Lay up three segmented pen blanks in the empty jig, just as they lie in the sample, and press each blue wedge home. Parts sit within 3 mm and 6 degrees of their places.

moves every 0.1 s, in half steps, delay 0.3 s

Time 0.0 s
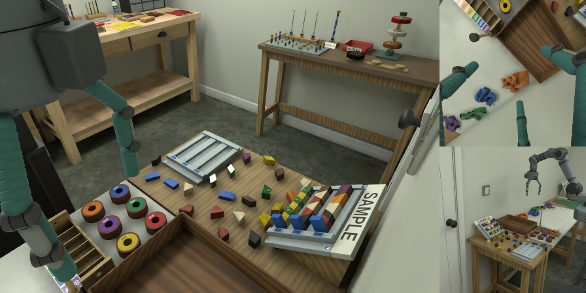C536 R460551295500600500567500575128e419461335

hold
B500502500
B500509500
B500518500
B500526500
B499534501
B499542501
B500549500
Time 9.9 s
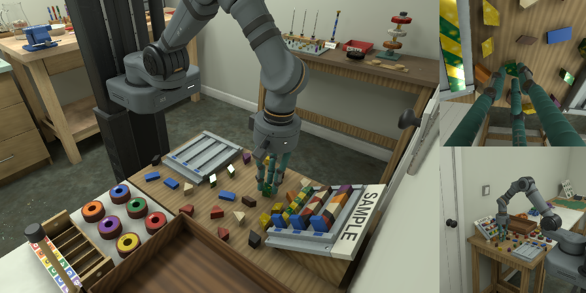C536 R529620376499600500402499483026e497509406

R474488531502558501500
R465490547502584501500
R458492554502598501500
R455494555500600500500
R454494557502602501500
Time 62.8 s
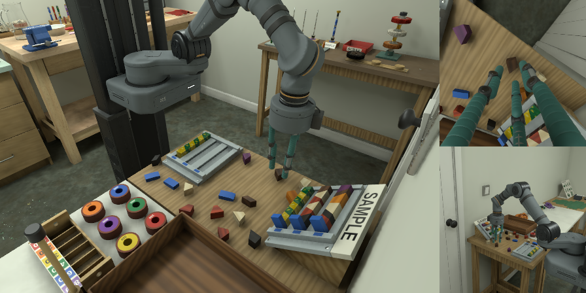C536 R540618388500600501581500559038e509514428

hold
R500514500
R500528500501502498500
R500530500
R500520500
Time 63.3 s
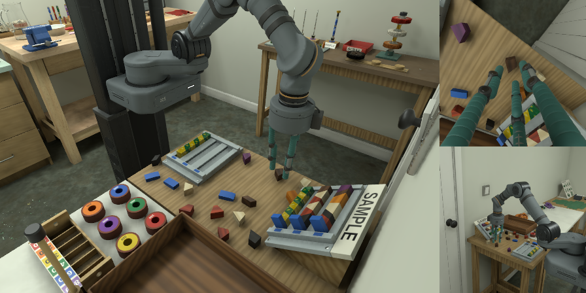C536 R540618388501600500581499559038e509513428

R500510500
hold
hold
hold
R499500502500500500485
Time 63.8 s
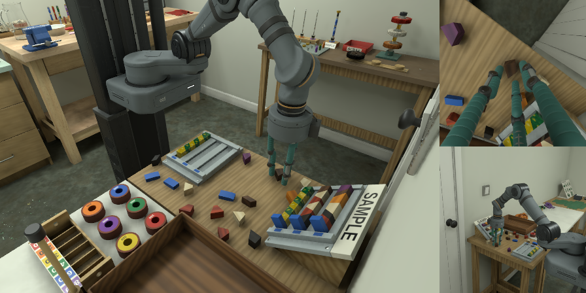C536 R540623388502600501581498558038e510516426

hold
R500500500
hold
hold
hold
R500498500500500500495
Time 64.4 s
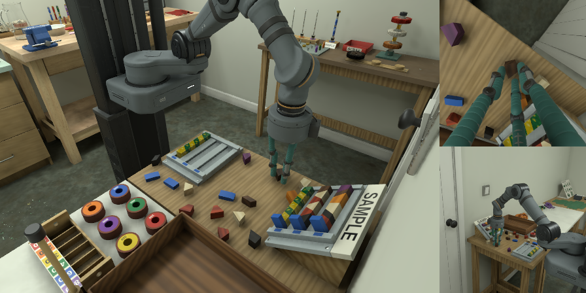C536 R540623388502600501581498558027e510516427

R501486498
R501472498
R500460500
R497456505500502500500
R477466519500512500500
R450478537502526501500e467470543
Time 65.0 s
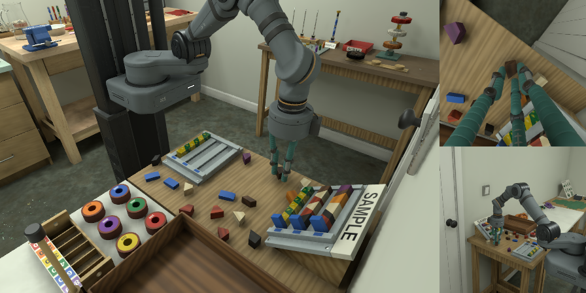C536 R540621387502600501581498558026e509515427

R423484559502538501500
R405486573502548501500
R394490579501552503500
R394496579501552503500
R396502580502552504500
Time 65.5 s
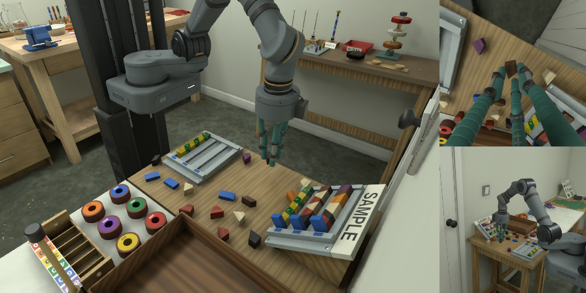C536 R533613393503600500588498547026e501506437

R400506577502550504500
R414512565502542504500
R436514548502532504500
R466510526502518504500
hold
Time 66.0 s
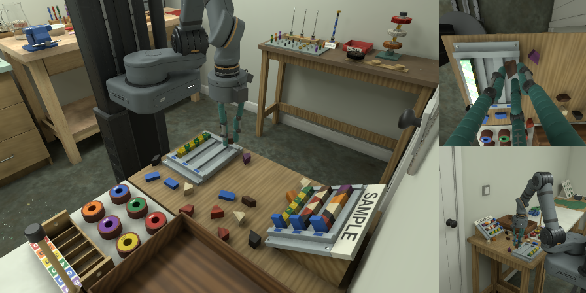C536 R502611416503600499600497495026e485495456

R500500500
R501500498500500500500
hold
R498502499
R498518499
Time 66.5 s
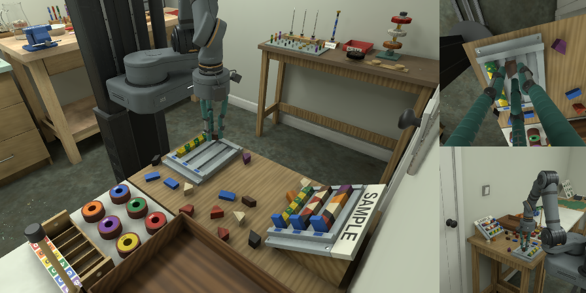C536 R493613423501600500598499480026e482494460

R500532500499502497500
R500532500
R499524502500500500500
R502512504
R505506503
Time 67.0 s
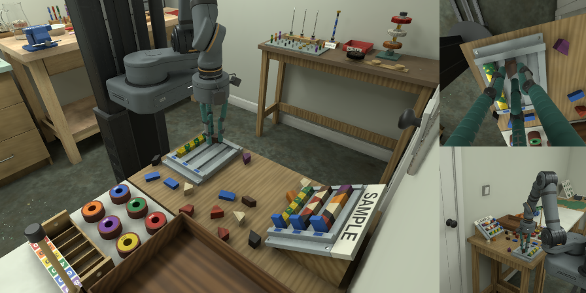C536 R493617423502600500598498480026e482495457

R503502502
R502500501
hold
hold
R500500500500500500512
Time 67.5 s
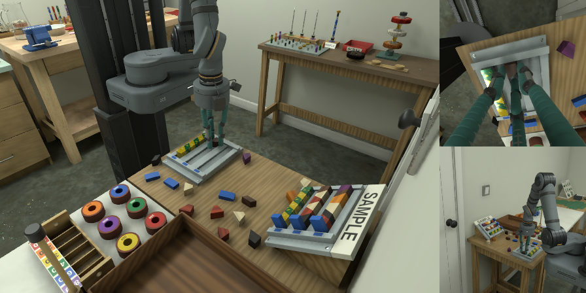C536 R494620424502600500598498480026e483496454

hold
hold
hold
R500496500
R500486500
R500478500
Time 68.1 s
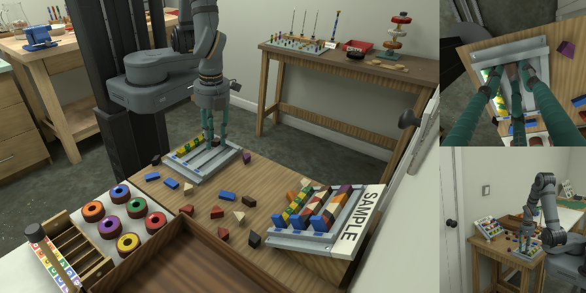C536 R494620424502600500598498480038e483496455

R500472500
R503474483500514500500
R508482456500536500500
R515490425500562500500
R521494398502586501500e519524434
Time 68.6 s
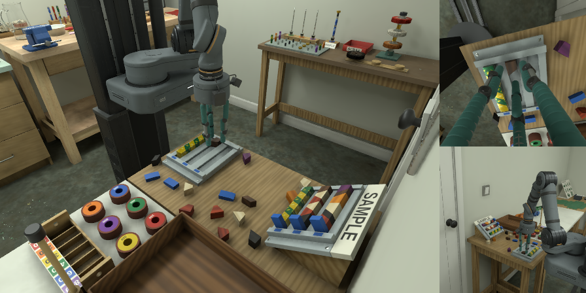C536 R494616424502600500598498480038e482494458

R526496383500598500500e521538422
R526500378500602500500
R525504377498604499500
R525506377498604499500
R525510377498602499500
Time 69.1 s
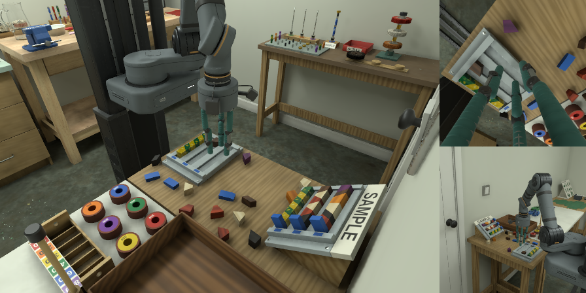C536 R498613402500600500567499425038e486499445

R525512380497600501500
R524516391496592500500
R520518412497574498500
R512514442497550498500
R505506475
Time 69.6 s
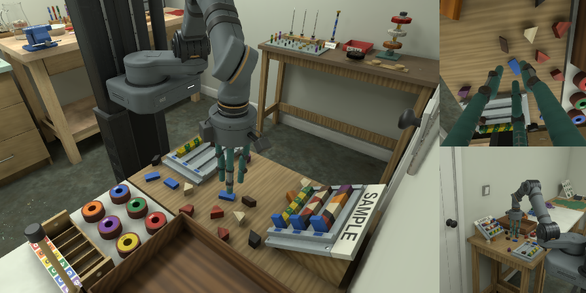C536 R505615369499600501476500403038e491513418

R502500497
R502498501498500499500
hold
hold
hold
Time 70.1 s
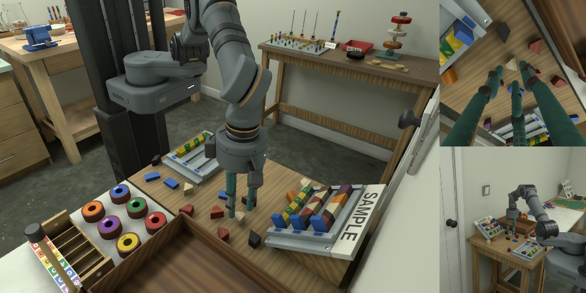C536 R508617355499600500441499419038e493520408

R501516503500498500500
R501532503
R500530500
R500520500
R500510500
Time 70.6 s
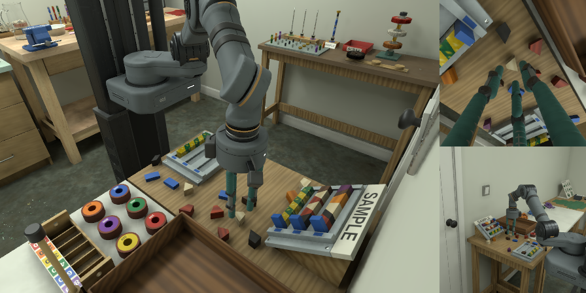C536 R508619356499600500441499419038e493521407

hold
hold
R500500500500498500485
hold
R500500500500500500500
